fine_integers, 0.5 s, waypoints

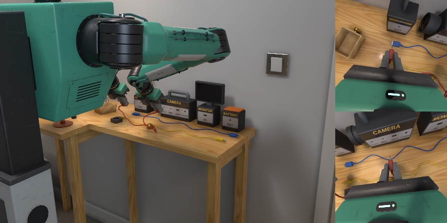R 598 51 937, 58 -3 -82, -6 -100 -1, 13. L 599 254 934, 58 4 -82, 6 -100 -1, 13. Base. Camera -583 -871 1396, 77 57 -30, 59 -81 -2
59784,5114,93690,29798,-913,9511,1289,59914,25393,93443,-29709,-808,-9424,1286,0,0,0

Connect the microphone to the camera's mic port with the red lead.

63077,5987,92073,30055,-189,9519,0,63144,25353,91871,-29850,-40,-9598,0,1,-6,-1
